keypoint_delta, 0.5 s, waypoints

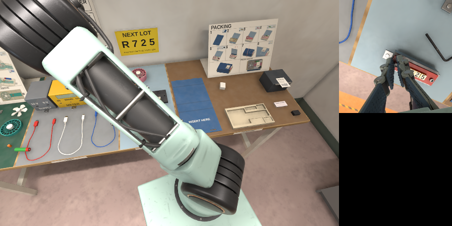R -152 700 386, -1 100 0, 63 1 77, 8. Base. Camera 754, 0 83 56, 100 0 0

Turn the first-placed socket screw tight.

R498500494525500480476500522 B500500500
